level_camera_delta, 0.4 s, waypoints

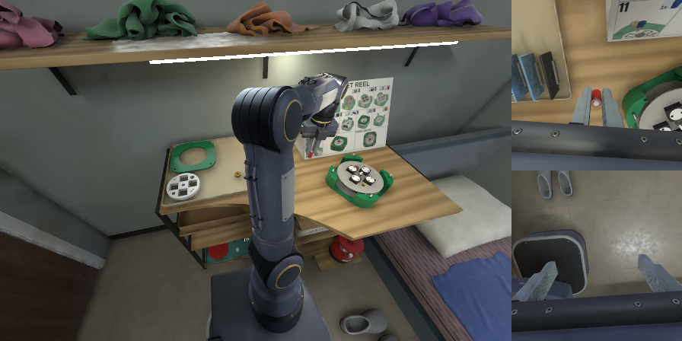R 420 467 -350, 0 100 0, 20 0 -98, 110. L 207 414 490, -1 100 0, 100 1 7, 13. Base. Head 78 47. Camera 1309, 0 73 68, 100 0 0

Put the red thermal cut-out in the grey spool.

R500500500 L652496486500518499487 B500500500 E500500
